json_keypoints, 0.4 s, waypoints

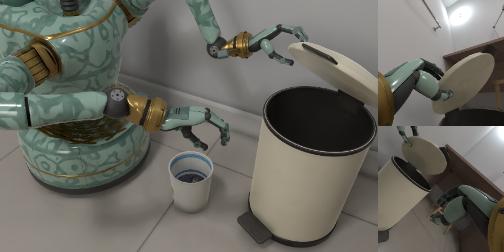R 507 -131 378, 49 24 -84, 77 34 55, 30, tips 12 18 104, 17 60 105, 3 60 105. L 577 157 455, 94 -21 -27, -34 -50 -80, 38, tips 12 -14 104, 18 -64 105, 3 -64 105. Camera 710 -597 839, -37 67 -64, 88 48 0
{"right": {"points": [447.3, -159.4, 478.5, 487.5, -139.5, 364.5, 525.7, -122.6, 391.8], "thumb": [12.4, 17.6, 104.3], "index": [17.3, 59.9, 105.1], "middle": [3.3, 60.3, 104.9]}, "left": {"points": [463.9, 182.6, 487.9, 566.7, 142.6, 432.5, 586.5, 171.4, 478.5], "thumb": [12.5, -13.7, 104.3], "index": [18.0, -63.8, 105.1], "middle": [3.3, -64.4, 105.1]}}

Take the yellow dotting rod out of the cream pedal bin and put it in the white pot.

{"right": {"points": [447.3, -159.3, 478.3, 487.6, -139.5, 364.3, 525.9, -122.5, 391.8], "thumb": [12.3, 17.7, 104.3], "index": [17.3, 59.3, 105.2], "middle": [3.3, 60.2, 104.9]}, "left": {"points": [454.6, 140.8, 449.2, 551.2, 102.6, 382.5, 575.0, 119.7, 432.4], "thumb": [12.6, -14.4, 104.3], "index": [18.0, -64.6, 105.3]}}
